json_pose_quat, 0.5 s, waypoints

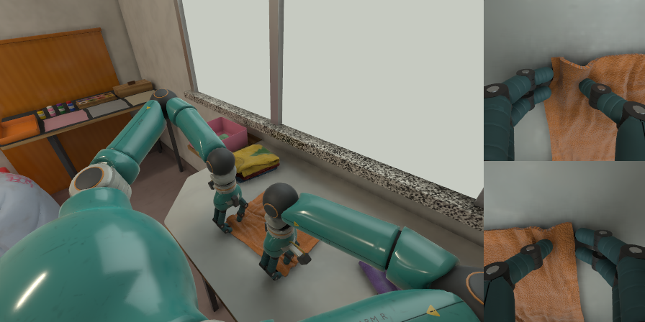R 381 -93 20, 4 1 -100, -100 1 -4, 24, tips 0 -22 145, 12 20 147, -12 20 147. L 379 107 19, 4 0 -100, 100 1 4, 28, tips 0 25 145, 12 -20 146, -12 -22 146. Base. Camera 106 -339 598, 49 67 -56, 77 -64 -8
{"right": {"position": [0.381, -0.093, 0.020], "rotation": [0.018, -0.703, 0.711, -0.008], "gripper": 0.024, "thumb": [0.000, -0.022, 0.145], "index": [0.012, 0.020, 0.147], "middle": [-0.012, 0.020, 0.147]}, "left": {"position": [0.379, 0.107, 0.019], "rotation": [0.015, 0.705, 0.709, 0.012], "gripper": 0.028, "thumb": [0.000, 0.025, 0.145], "index": [0.012, -0.020, 0.146], "middle": [-0.012, -0.022, 0.146]}, "base": [0.000, 0.000, 0.000]}

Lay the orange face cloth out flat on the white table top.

{"right": {"position": [0.374, -0.091, 0.020], "rotation": [0.018, -0.703, 0.711, -0.007], "gripper": 0.041, "thumb": [0.000, -0.031, 0.146], "index": [0.012, 0.030, 0.147], "middle": [-0.012, 0.030, 0.147]}, "left": {"position": [0.373, 0.106, 0.019], "gripper": 0.048, "thumb": [0.000, 0.031, 0.146], "index": [0.012, -0.030, 0.147], "middle": [-0.012, -0.039, 0.146]}}
